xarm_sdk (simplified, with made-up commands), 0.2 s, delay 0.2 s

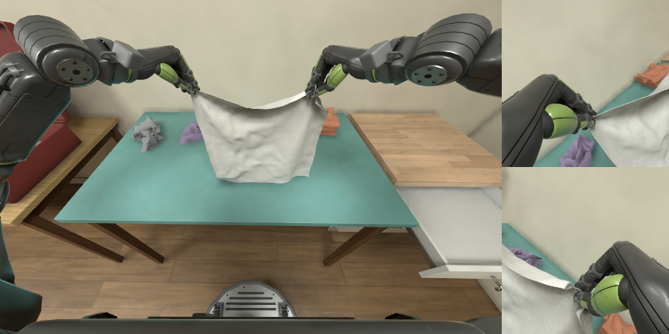R 525 -153 1189, 38 35 -86, 81 33 49, 0, tips 14 35 125, 20 48 125, 5 49 127, -12 47 121, -28 49 109. L 526 147 1188, 38 -35 -86, -81 32 -49, 0, tips 16 -47 125, 23 -55 127, 4 -46 125, -13 -47 121, -27 -49 109. Base. Head 0 48. Camera 101 -4 1369, 67 0 -74, 0 -100 0
right.set_servo_cartesian([525.4, -153.2, 1188.5, 150.0, -8.9, 117.2])
right.set_gripper_position(0)
right.move_thumb(13.9, 34.5, 124.9)
right.move_index(20.0, 48.0, 124.8)
right.move_middle(4.6, 49.5, 126.7)
right.move_ring(-12.4, 46.8, 121.5)
right.move_little(-27.7, 48.7, 109.3)
left.set_servo_cartesian([526.4, 146.8, 1188.4, -150.1, -9.0, -116.7])
left.set_gripper_position(0)
left.move_thumb(16.2, -46.7, 124.8)
left.move_index(22.6, -54.9, 127.0)
left.move_middle(4.3, -46.2, 125.3)
left.move_ring(-12.8, -47.0, 121.2)
left.move_little(-27.2, -49.3, 109.5)
base.move(0.0, 0.0, 0.0)
head.move(0.1, 47.9)

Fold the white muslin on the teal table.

right.set_servo_cartesian([525.5, -151.4, 1188.8, 150.0, -8.7, 117.2])
right.move_thumb(16.5, 55.7, 117.2)
right.move_index(19.5, 37.2, 120.3)
right.move_middle(4.9, 41.3, 122.4)
right.move_ring(-12.3, 46.8, 121.1)
left.set_servo_cartesian([526.5, 148.7, 1188.2, -150.1, -9.2, -116.7])
left.move_thumb(17.3, -66.1, 117.1)
left.move_index(20.3, -41.1, 121.9)
left.move_middle(4.7, -42.1, 123.1)
base.move(-1.6, -18.3, 0.0)
head.move(0.3, 47.9)
